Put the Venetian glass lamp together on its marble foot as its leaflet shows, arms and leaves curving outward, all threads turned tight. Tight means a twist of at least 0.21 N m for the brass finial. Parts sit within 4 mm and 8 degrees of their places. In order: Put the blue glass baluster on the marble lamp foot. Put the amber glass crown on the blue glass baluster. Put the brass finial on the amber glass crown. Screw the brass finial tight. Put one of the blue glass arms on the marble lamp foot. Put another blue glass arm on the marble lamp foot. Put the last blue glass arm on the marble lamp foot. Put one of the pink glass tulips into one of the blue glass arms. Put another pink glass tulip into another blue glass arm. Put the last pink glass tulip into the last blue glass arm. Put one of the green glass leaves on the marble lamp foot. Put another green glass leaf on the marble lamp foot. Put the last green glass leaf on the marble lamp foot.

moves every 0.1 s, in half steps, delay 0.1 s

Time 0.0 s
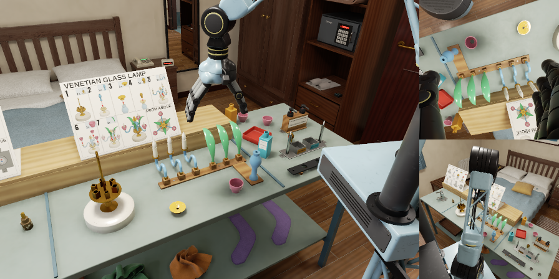C532 R509613471500600500401500483152t500408676i530590678m500590678r470590678e596475437

hold
R514500502
R533502507500502500500
R563506513500508500500
R589508517500516500500
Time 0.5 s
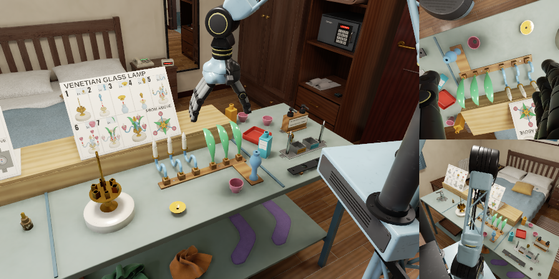C532 R512613472500600500401500484152t500408676i530590678m500590678r470590678e598474436

R610510522500520500500
R623510525500522500500
R621510525500522500500
R610510522500520498500
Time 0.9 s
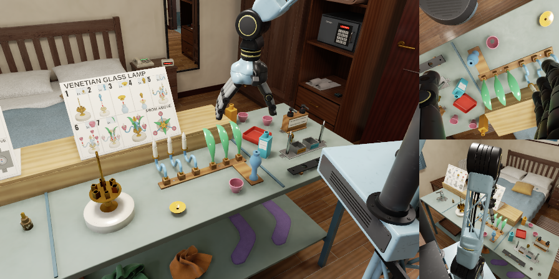C532 R537615477499600500400499499152t500408676i530590678m500590678r470590678e609470432

R592508519500516498500
R573506516500510498500
R548504509
hold
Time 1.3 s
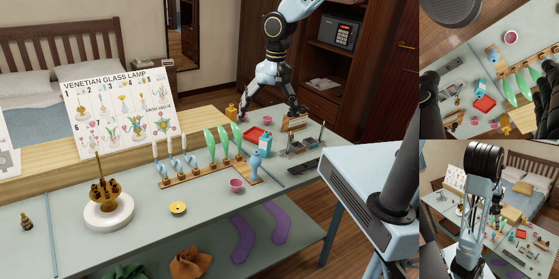C532 R553617481499600500400499509152t500408676i530590678m500590678r470590678e618467428

hold
R498500500
hold
R502500500500502500500
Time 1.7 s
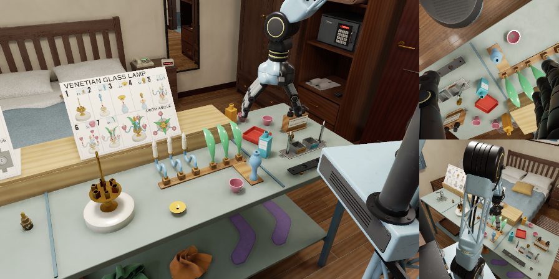C532 R556617481500600500400500509152t500408676i530590678m500590678r470590678e619466428

hold
R500498502
R500498502
hold
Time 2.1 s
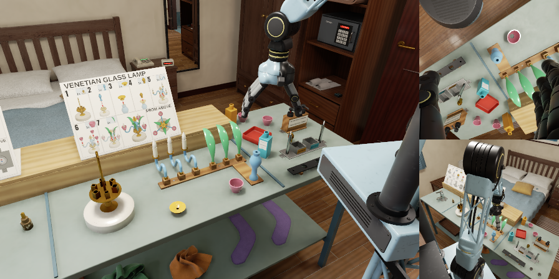C532 R556617481500600500400500510152t500408676i530590678m500590678r470590678e619466428

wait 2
B500500504
B500500510
B500500517
B500500524
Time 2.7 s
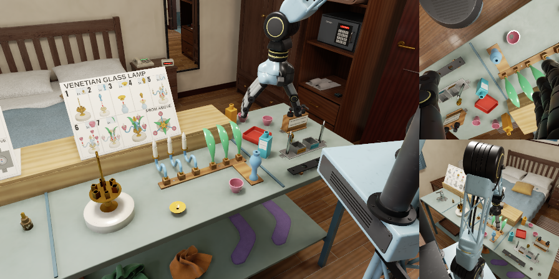C532 R555617480500600500400500509152t500408676i530590678m500590678r470590678e618466428

R500500498 B500500531
B500500537
B500500543
B500500549
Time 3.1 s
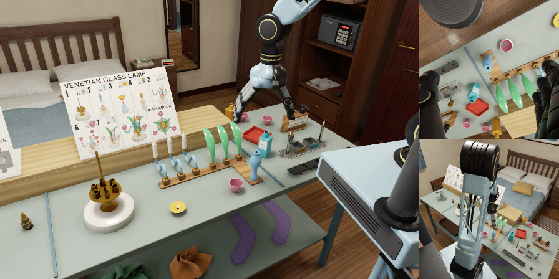C532 R548617474500600500400500502152t500408676i530590678m500590678r470590678e615466425

R500500500500498500500 B500500555
B500500560
R500500498 B500500564
B500500568
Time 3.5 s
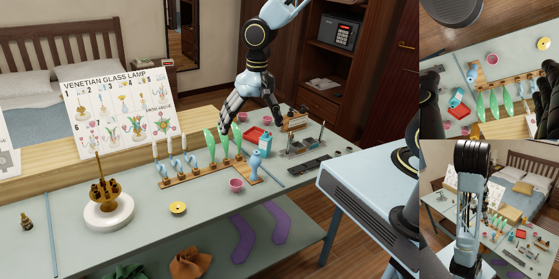C532 R535617456500600500401500484152t500408676i530590678m500590678r470590678e609466420

B500500572
B500500576
B500500578
B500500580
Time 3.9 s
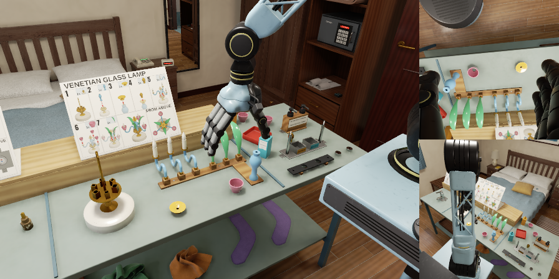C532 R522617432500600500407500464152t500408676i530590678m500590678r470590678e602466412

B500500582
B500500583
B500500583
B500500583
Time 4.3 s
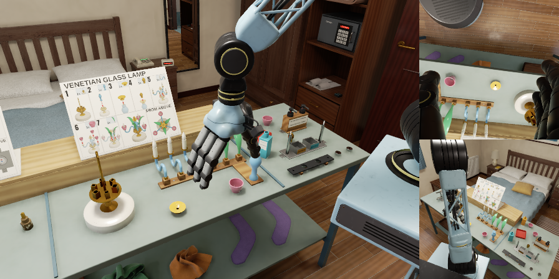C532 R514617402500600500418500443152t500408676i530590678m500590678r470590678e597466402

B500500583
B500500581
B500500579
B500500576
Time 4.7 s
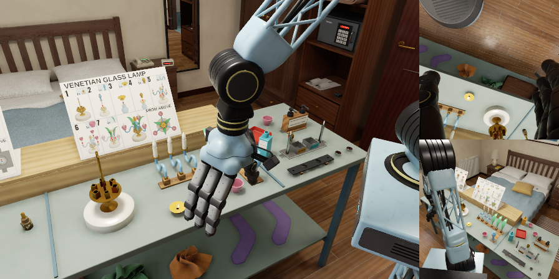C532 R514617371500600500434500425152t500408676i530590678m500590678r470590678e594466390

B500500573
B500500570
B500500566
B500500561
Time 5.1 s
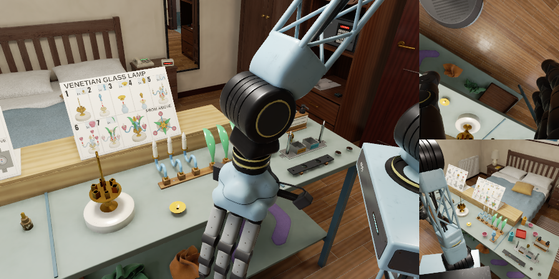C532 R520617343500600500452500412152t500408676i530590678m500590678r470590678e594466380

B500500556
B500500551
B500500545
B500500538
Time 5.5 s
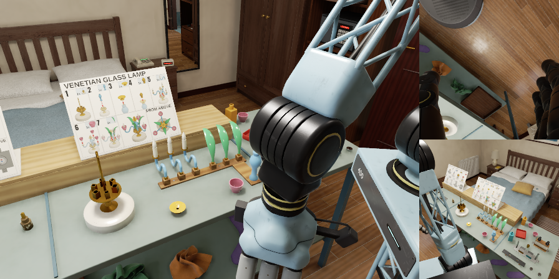C532 R528617326500600500465500406152t500408676i530590678m500590678r470590678e596466372

B500500532
R498500502 B500500526
B500500520
B500500512
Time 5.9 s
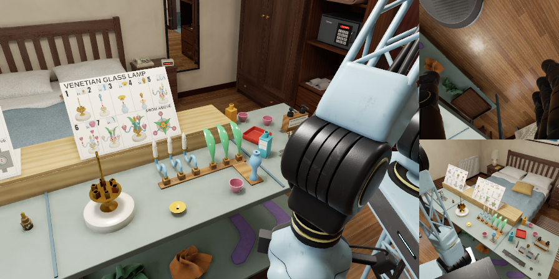C532 R535617313500600500476500403152t500408676i530590678m500590678r470590678e597466367

R498498502
B505500493
B515500478
R496502503500502500500 B526499461
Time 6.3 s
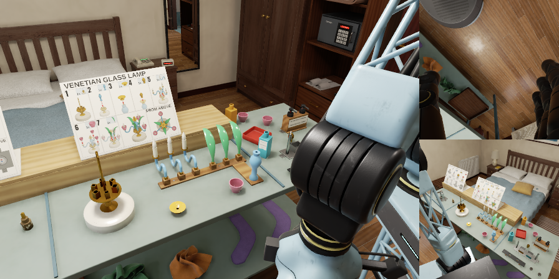C532 R536617311500600500478500402152t500408676i530590678m500590678r470590678e597466366

B534498447
B540498439
B542498438
R498500502 B540498440
